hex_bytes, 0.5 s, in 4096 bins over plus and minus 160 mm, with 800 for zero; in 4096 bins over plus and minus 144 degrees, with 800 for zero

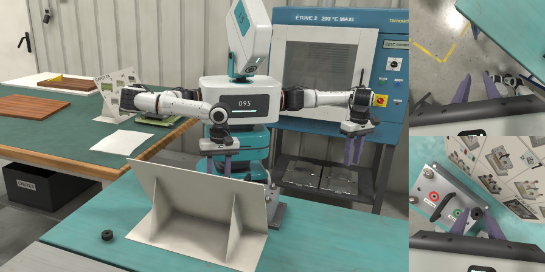R 57 610 1092, 0 100 0, -99 0 -15, 46. L 583 594 1253, 0 100 0, -91 0 -41, 36. Base. Camera 1622, 1 37 93, 100 -1 0

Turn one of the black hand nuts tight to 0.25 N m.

8008008008008007FCD34800800800800800800B73800800800
